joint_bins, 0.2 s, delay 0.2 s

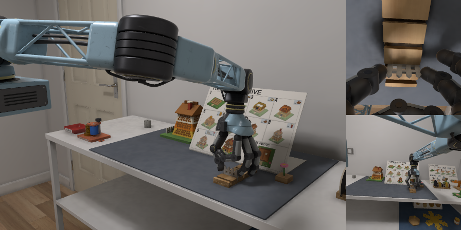R joints 80 92 77 92 88 -85 -75, 599 -432 53, -14 -2 -99, -4 -100 3, 49, tips 0 -36 176, 30 56 178, 0 36 179, -30 -25 119. Torso joints 661. Camera -246 -942 443, 73 65 -22, 66 -75 -2

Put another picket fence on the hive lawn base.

128 126 129 129 130 127 128 56 128 128 128 128 128 128 128 128 128 128 128 128 128
